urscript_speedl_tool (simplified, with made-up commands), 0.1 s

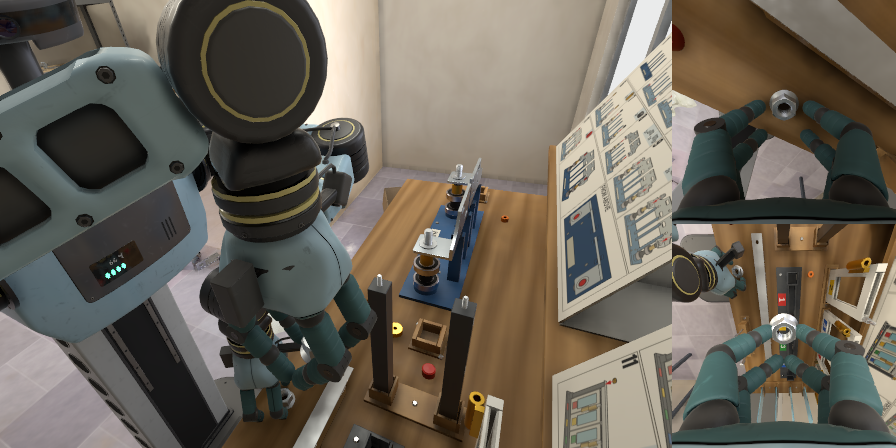R -48 242 181, 0 100 0, 89 0 -45, 19, tips 19 -18 131, 19 18 131, -19 8 127, -19 -8 128. L -153 525 318, 0 100 0, 6 0 -100, 38, tips 18 27 131, 19 -27 131, -19 -27 131, -19 27 131. Base. Camera 543, -5 55 83, 100 10 0

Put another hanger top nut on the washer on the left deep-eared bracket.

right: speedl(in_tool([0.000, 0.000, 0.000, 0.00, 0.00, 0.00]), a=5)
right: rq_move(245)
right: set_thumb([0.000, 0.000, 0.000])
right: set_index([0.000, -0.012, -0.002])
right: set_middle([0.000, -0.019, 0.003])
right: set_ring([0.000, 0.018, -0.010])
left: speedl(in_tool([0.000, 0.000, 0.000, 0.00, 0.00, 0.00]), a=5)
left: rq_move(189)
left: set_thumb([0.000, 0.030, -0.010])
left: set_index([0.000, -0.010, -0.010])
left: set_middle([0.000, -0.020, -0.010])
left: set_ring([0.000, 0.020, -0.010])
set_base([0.000, 0.000, 0.00])
